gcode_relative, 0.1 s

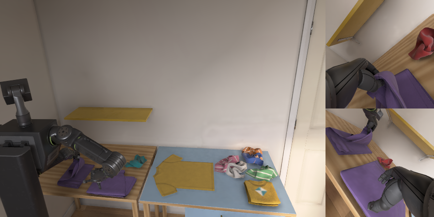R 239 -271 892, 17 4 -98, 96 21 18, 57, tips 13 4 104, 18 74 106, 4 74 105, -11 75 102, -23 76 91. L 468 -11 924, 29 3 -96, -95 -9 -29, 1, tips 11 -38 103, 14 -52 105, 3 -52 104, -11 -48 102, -23 -48 92. Base. Camera -989 -876 1906, 93 12 -36, 11 -99 -5

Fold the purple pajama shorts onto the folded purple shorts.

T1 G91 G1 X0.0 Y0.0 Z0.0 A0.0 B0.0 C0.0 S57.6
T2 G91 G1 X-0.2 Y-8.7 Z-8.7 A0.0 B0.6 C-0.8 S0.0
